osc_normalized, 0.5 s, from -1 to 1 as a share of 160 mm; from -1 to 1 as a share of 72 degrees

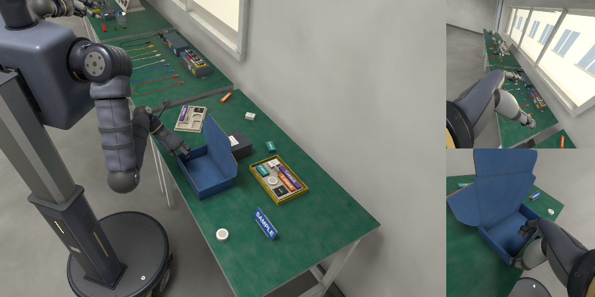R 242 -324 901, 27 -15 -95, -38 -92 3, 60, tips 15 9 125, 24 84 125, 7 84 125, -10 40 66, -22 39 60. L 513 150 1320, 64 -58 -50, -72 -69 -11, 96, tips 15 12 123, 23 -106 124, 6 -106 125, -10 -40 67, -21 -39 60. Base. Camera -530 -760 1753, 68 22 -69, 32 -95 1

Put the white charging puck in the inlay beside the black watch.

[-0.697, -0.570, -0.007, -0.012, 0.114, -0.187, -0.24, 0.000, 0.000, 0.000, 0.000, 0.000, 0.000, 0.000, 0.000, 0.000, 0.000, 0.000, 0.000, 0.000, 0.000, 0.000, 0.000, 0.000, 0.000, 0.000, 0.000, 0.000, -1.00, 0.000, 0.000, 0.000, 0.000, 0.000, 0.000, 0.000, 0.000, 0.000, 0.000, 0.000, 0.000, 0.000, 0.000, 0.000, 0.000, 0.000, 0.000]
